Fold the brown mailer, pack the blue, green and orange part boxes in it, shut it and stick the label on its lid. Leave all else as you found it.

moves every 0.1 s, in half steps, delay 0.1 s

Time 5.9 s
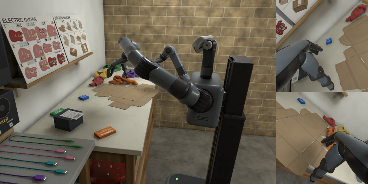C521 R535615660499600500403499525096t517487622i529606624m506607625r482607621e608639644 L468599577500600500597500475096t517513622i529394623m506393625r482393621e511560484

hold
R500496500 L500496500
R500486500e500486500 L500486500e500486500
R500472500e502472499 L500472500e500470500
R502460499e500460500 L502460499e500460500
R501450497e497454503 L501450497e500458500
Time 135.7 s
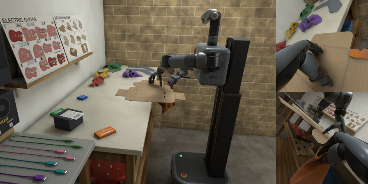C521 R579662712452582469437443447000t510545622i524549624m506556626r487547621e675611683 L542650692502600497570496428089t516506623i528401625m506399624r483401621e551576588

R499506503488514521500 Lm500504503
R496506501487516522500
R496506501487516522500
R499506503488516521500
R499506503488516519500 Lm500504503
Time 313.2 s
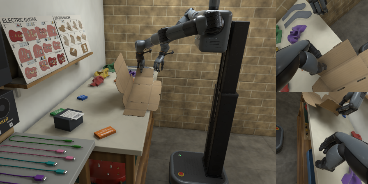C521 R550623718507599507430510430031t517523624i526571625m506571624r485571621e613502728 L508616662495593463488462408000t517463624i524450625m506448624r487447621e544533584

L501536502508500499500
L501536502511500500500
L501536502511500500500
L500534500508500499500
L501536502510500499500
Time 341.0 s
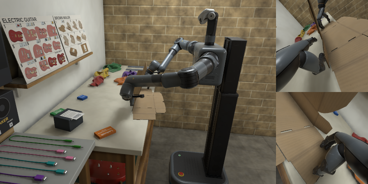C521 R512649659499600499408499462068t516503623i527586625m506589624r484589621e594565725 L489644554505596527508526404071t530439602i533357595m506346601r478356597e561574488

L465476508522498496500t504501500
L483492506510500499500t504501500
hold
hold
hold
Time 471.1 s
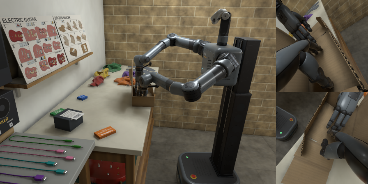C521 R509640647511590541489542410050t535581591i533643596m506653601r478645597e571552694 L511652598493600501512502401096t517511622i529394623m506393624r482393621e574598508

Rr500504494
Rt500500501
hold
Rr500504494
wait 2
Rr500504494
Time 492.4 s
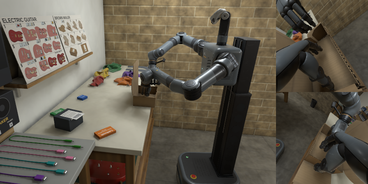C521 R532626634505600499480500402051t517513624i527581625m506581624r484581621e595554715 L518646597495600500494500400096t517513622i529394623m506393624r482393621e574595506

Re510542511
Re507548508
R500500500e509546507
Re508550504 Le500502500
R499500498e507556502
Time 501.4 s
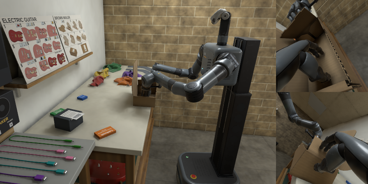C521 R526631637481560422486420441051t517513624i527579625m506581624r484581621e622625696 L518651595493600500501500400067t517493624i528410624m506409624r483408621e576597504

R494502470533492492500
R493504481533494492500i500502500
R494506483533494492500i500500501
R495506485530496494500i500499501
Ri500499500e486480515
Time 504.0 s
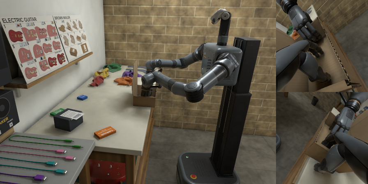C521 R525646634500600500483500401052t517513624i527581624m506582624r484582621e601605706 L518651595493600499501499400067t517493624i528409624m506409624r483408621e576597504

Rt503519501i499493502r501491501
Rt504527497i500501500r500501500
Rt506533490m500491501
Rt506533485i499494499m500490500r501493499
R497500497500500500500t506532483i499489500m500486496r501488500
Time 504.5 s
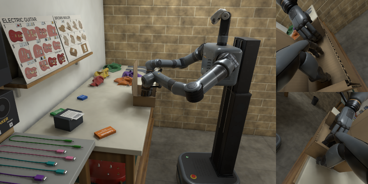C521 R525647636500600500483500402026t521537621i526579625m506579626r484580621e601605706 L518651595493600500500500400068t517494624i527410624m506409624r483408621e576597504

Rt506531482i499490501m500486496
Rt505531481m500486495r501492500
Rm500486495
Rm500486495 L502524495
Rm500486495
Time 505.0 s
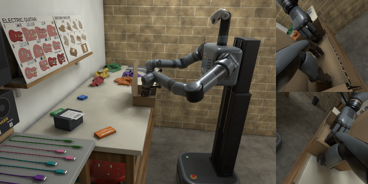C521 R526647636500600500484500401016t522540620i526573626m506573623r485574622e601605706 L518651595493600500500500400069t516496624i527412624m506409624r483408621e576597504

Rm500486495 Lt501501500
hold
Rm500487495
Rt504526483m500487495
Rt504526482i500497500m500487494
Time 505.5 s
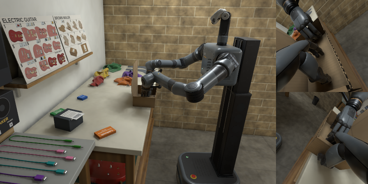C521 R526647636500600501483501401007t523545617i526570626m506568622r485570622e601605706 L518651595493600500500500400070t516498624i527415624m506409624r483408621e577597504

Rt495491505i499491499m500506503r500498499
R494488489t494485506i499491499
R495486491t494487505i500496499m500505503r500498499
R497494497t498505499i499493497m500498500r500498499
R499498503t502523492i499487495m500492498r500496499 L503524501
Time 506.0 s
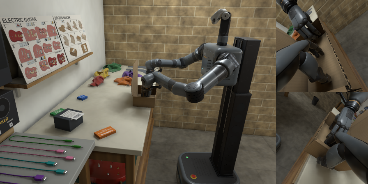C521 R525645634500600500483500401016t517534622i525561624m506572624r486568621e601605706 L518651594493600500501500400069t516497624i527413624m506409624r483408621e577597504

R497498503t504532485i499482493m500489497r500496499
R496496501t504527487i499483493r500496499
R497494499i498480492m500495498
R497494499t504526487i498479491m500496499r500497500
Ri498478491
Rt505527486m500496499
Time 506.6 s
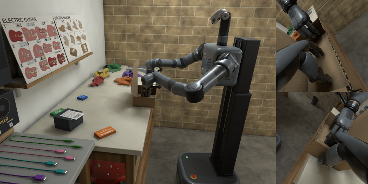C521 R525645635500600500483500402004t517541622i525560624m506562623r486563620e601604706 L518651595493600500500500400069t516498624i527415624m506409624r483408621e577597504

Rt505528486i498478491m500495499r500497499 L504524499
hold
Rt503516493i499487495m500497499r500498500
R496500499t500502499i500499499m500500499r500500501
R496506499t500499500i500501500m500501500r500501500 L504524499
R498508501t500499500i500502500m500502500r500502500
R495494498t500499499i500502500m500503500r500503499
R487462494504502499500t500498500i500503500m500504500r500504500
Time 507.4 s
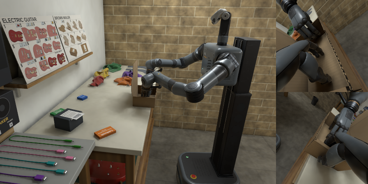C521 R525644634500600500483500401010t517537622i525562625m506564623r486565621e600604706 L518651595493600500500500400069t516498624i527415624m506409624r483408621e577597504

R485434493506502498500t500498499i500503500
R490422495509502497500t500499499m500501500r500501500
R496434506512500498500t500501499m500498500r500498500
R500464523516500496500m500496500r500498500
R500494530516500496500t500496501i500501500m500498501r500499500
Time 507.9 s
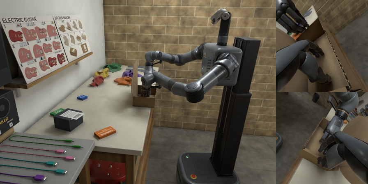C521 R524628635501599510482510402014t517535622i525565625m506565623r486566620e594597707 L518651594493600500500500400069t516497624i527414624m506409624r483408621e577597504

R498516518t500494501m500500501
R498526505t500494501m500502501r500501500
R498528501t500496501m500502501
R497528503
R498528507i500505502
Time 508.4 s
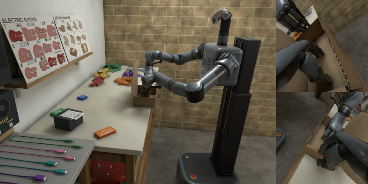C521 R524630637501599513482513402019t516528623i525562623m506564624r486567621e594597707 L518651594492600500501500400069t516497624i527413624m506409624r483408621e577597504

hold
Ri501507502m500503501
Ri501508502
Ri501509503m500504502
Ri501510503m500504502
Ri501511503m500504502
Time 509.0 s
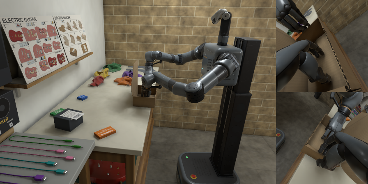C521 R524630637501599512482512402019t516528623i525562623m506565624r486567621e594597707 L518651594492600500501500400069t516497624i527413624m506409624r483408621e577597504

Ri501511503m500504502
Ri501512503m500504502
Rm500504502
Ri501513503m500504502
Rm500504502
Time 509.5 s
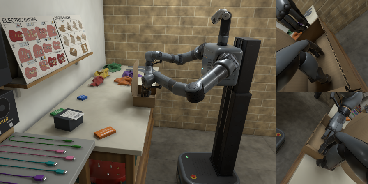C521 R524630637501599512482512402020t516528623i525563624m506566624r486567621e594597707 L518651594492600500501500400069t516497624i527414624m506409624r483408621e577597504

Ri501514503m500504502
Ri501514503
R498528505i501514503
Ri501515503
hold
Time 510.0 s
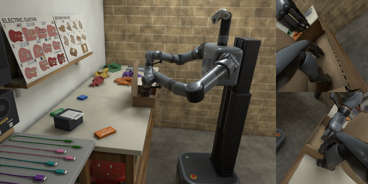C521 R524630637501599512482512402022t516528623i525565624m506567625r486567621e594597707 L518651594492600500501500400069t516497624i527414624m506409624r483408621e577597504

R498526505t500497500i502518502m500506501r500503500
R498514505t500491500i502525501m500512501r499508500
R497500503t500486500i503533499m500520500r499512501
R497486499t500488500i503529498m500519499r499512500
R496474499i500500499m500511499 L504522499
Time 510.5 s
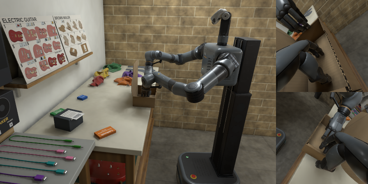C521 R524629638502599513482513403052t516518623i528591625m506581625r485576621e594596707 L518651595493600500501501400069t516498624i527414624m506409624r483408621e577597504

R492486496498500505500i499488500m500498499 L504512499
R488502491493502511500i499486501m500494500r500501500 L504502499
R485510488493502515500m500494500 L503492501t500501500i500495500
R487508488493500515500i500497500 L501480502
R487510488493500515500 L497474499499500503500
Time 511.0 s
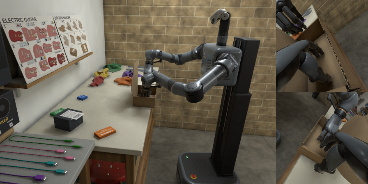C521 R521627635493599509480508402053t516513623i527582625m506582624r484581621e595598707 L518650594494600499500499400072t517498624i528409624m506409624r483408621e576596504

R486514486493500515500 L495476498
R483526489493500511500 L489484498499502504500
R479536495494500508500 L482492496501504508500e496490499
R478544499 L478500497501504508500e497492499
R484548502 L480502497503502508500
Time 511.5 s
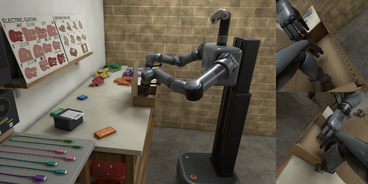C521 R516633633483598504480500402052t516513623i527581625m506581624r484581621e597602706 L514645594489599499499499400073t517498624i528408624m506409624r483408621e575593503

R490548501 L480500497503502508500
R494544500 L477500495501502508500
R482528502 L470500500
R463510505 L461502503
R455502505 L453502506
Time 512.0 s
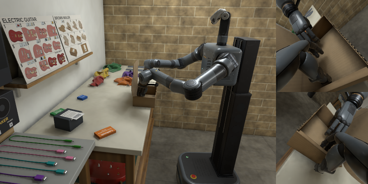C521 R511644633483598504480500402052t516513623i527581625m506581624r484581621e595605702 L507645593483599500497500400073t517498624i528408624m506409624r483408621e573593507

R455502505 L453502506
R455500505 L455500505501502502500
R455498505 L455498505
R457500505500502500500 L455498505
R463496505 L462494505
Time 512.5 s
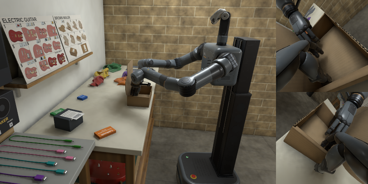C521 R498644635483599503480500402052t516513623i527581625m506581624r484581621e587603696 L494645595483599501496500400073t517498624i528408624m506409624r483408621e567592517

R494466502 L494466502
R529434498501502502500 L530434494
R544420497499506498500 L541420479499494496500
R538424499497512492500 L535422466501488491500e512466451
R525442504495520487500 L518442449502482487500
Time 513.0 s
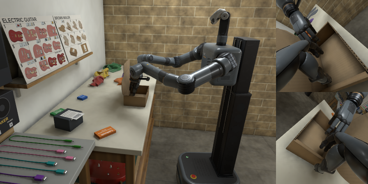C521 R502630635484599503476500403052t516513623i527581625m506581624r484581621e588599701 L497631592484599500499500400073t517498624i528408624m506409624r483408621e568586509

R516460509494526483500 L507464436502476482500i500501500
R512468510494526483500 L503470431501472480500
R513470508495524485500 L504472433501474480500
R510482505497516491500 L505480460502484489500
L502494487
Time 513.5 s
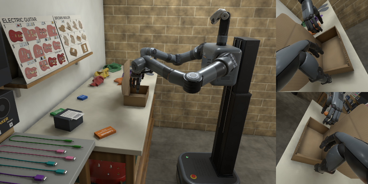C521 R507619637499600500455499411052t516513623i527581625m506581624r484581621e589597704 L499621575499600500522500402073t517498624i528409624m506409624r483408621e573582499

R498500501499500498500
R498502501
hold
hold
R504498499
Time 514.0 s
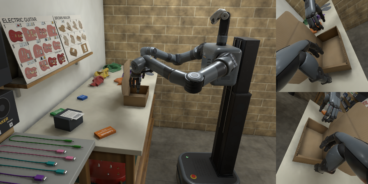C521 R507619637500600500454500411052t516513623i527581625m506581624r484581621e589596703 L499621575500600500522500403073t517498624i528409624m506409624r483408621e573582499

R504496501
L500500500
hold
hold
R513500519500516500500t501494500i501506500m500506500r500506500
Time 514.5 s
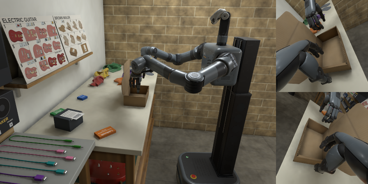C521 R507619637500600500454500411052t516513623i527581625m506581624r484581621e589596704 L500620575500600500522500403073t517498624i528409624m506409624r483408621e573582499

R526500537500530500500t501488500i501511500m500511500r499511500
R533502544500536500500t500488500i501512500m500512500r499512500 L503498501
R532500542500536500500
R529500540500536500500i500503500
R529502540500536500500e554484532
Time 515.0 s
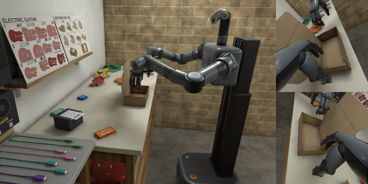C521 R515619648499600500428499431077t517500623i528594625m506594624r483594621e604596713 L500620575500600500522500403073t517498624i528409624m506409624r483408621e574582499

R530502542502536499500e553486528
R530500542502536499500e550492520
R531502540500534500500
R531502540500534500500
R529500540500536500500
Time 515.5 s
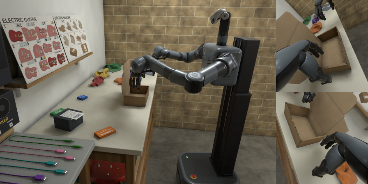C521 R524619660499600500409499459078t516500623i528594625m506594624r483594621e619593719 L500620575500600500522500403073t517498624i528409624m506409624r483408621e574582499

R527500539500534500500
R517502524501520497500
hold
R500500500
hold
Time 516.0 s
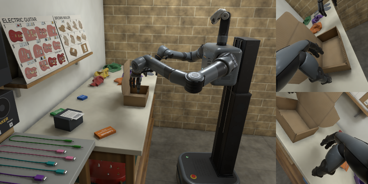C521 R527619665500600500403500474078t516500623i528594625m506594624r483594621e625593720 L500620575500600500522500403073t517498624i528409624m506409624r483408621e574582499

B499500500
B491500500
B477500500
B463500503
B452499507
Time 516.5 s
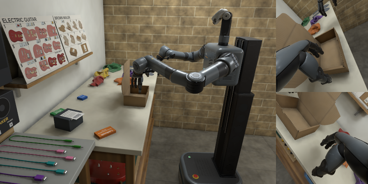C521 R537620667501600500403501476078t516500623i528594625m506594624r483594621e636593720 L507621577501600500521500402073t517498624i528409624m506409624r483408621e581582500

B446499507
R503498497501500502500 B447499505
B454499504
B465499503
B480499502
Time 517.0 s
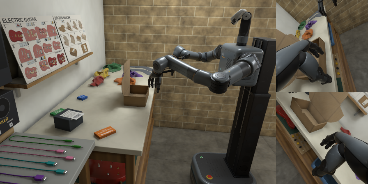C521 R564619665499600500403499475078t516500623i528594625m506594624r483594621e661593720 L536620576500600500522500402073t517498624i528409624m506409624r483408621e608582499

B493499503
B500499508
B501499516
B501499526
R504496499 L506496498 B500499535
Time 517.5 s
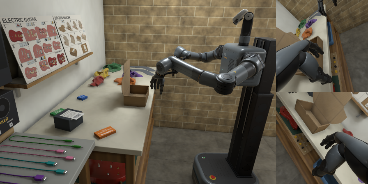C521 R561620659500600500405500470078t516500623i528594625m506594624r483594621e656593718 L537621568500600500527500404073t517498624i528409624m506409624r483408621e615582495

L503498497 B500499544
R499500496 L501502496 B500499553
L499502496 B500499560
B500499566
B500499570
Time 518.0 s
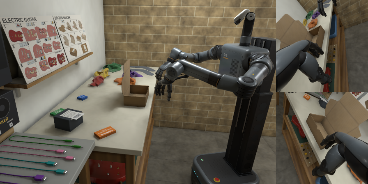C521 R551620631500600500413500451078t516500623i528594625m506594624r483594621e631593709 L547621537500600500546500411073t517498624i528409624m506409624r483408621e638582482

B500499575
B500499578
B500499580
R501500497 B500499580
L502500499 B500499579
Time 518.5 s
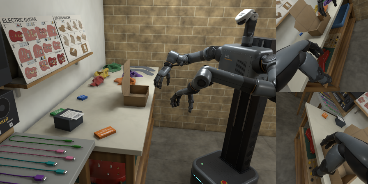C521 R547620589500600500431500427078t516500623i528594625m506594624r483594621e601593687 L571621498500600500570500429073t517498624i528409624m506409624r483408621e674582472

B500499577
R501498502 B500499574
B500499570
B500499564
B500499558
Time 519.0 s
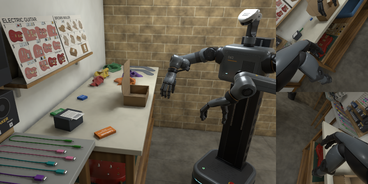C521 R555619550500600500454500411078t516500623i528594625m506594624r483594621e579593659 L603621469500600500587500451073t517498624i528409624m506409624r483408621e709582473

L499498503 B501499550
R499500503 B501499542
B500499534
L498500501 B500499525
B500499515
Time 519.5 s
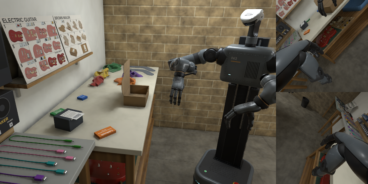C521 R564619530500600500468500405078t516500623i528594625m506594624r483594621e571593642 L624620458500600500594500465073t517498624i528409624m506409624r483408621e728582478

R499500503 L497500503 B501499505
B505499499
L498500501 B511499495
R497502499 B519499494
B527499494
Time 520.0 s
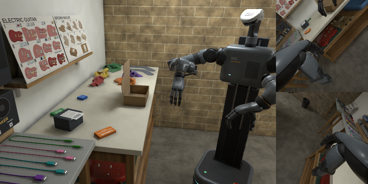C521 R560619529499600500467499406078t516500623i528594625m506594624r483594621e570593640 L619620456500600500593500463073t517498624i528409624m506409624r483408621e723582473

B534499495
B541499494
B547499491
B552500488
B557500486
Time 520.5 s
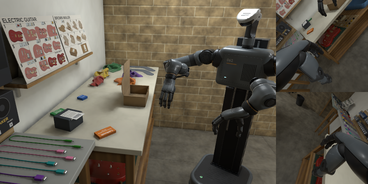C521 R543619518499600500461500408078t516500623i528594625m506594624r483594621e559593628 L597620440500600500591500458073t517498624i528409624m506409624r483408621e702582452

B561500482
B565499479
R498500501 B567499478
L496500501 B569500478
B569500477
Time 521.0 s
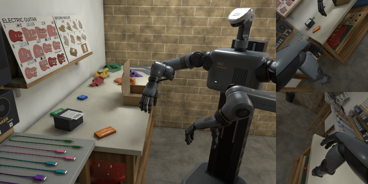C521 R514619502500600500453500412078t516500623i528594625m506594624r483594621e540593610 L561620420500600500587500450073t517498624i528409624m506409624r483408621e667582422

B569499475
B568499474
B566499476
B563500476
B559500477
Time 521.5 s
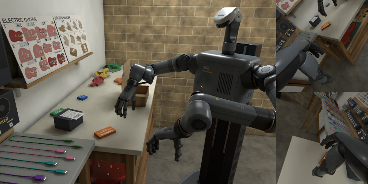C521 R484620488500600500445500416078t516500623i528594625m506594624r483594621e520593594 L523621403500600500581500442073t517498624i528409624m506409624r483408621e629582395

B554500478
B549499478
B544500481
L503498501 B537500486
B530500489
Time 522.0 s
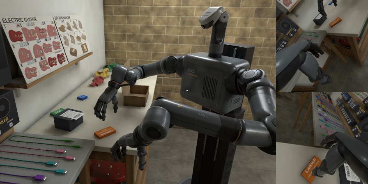C521 R462620481500600500439500420078t516500623i528594625m506594624r483594621e505593584 L495621393500600500577500437073t517498624i528409624m506409624r483408621e600582378

B522500490
B515500493
hold
R503498501
hold
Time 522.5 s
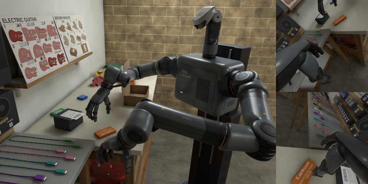C521 R456620480500600500438500422078t516500623i528594625m506594624r483594621e501593582 L487621391500600500576500435073t517498624i528409624m506409624r483408621e592582374

hold
hold
hold
hold
hold
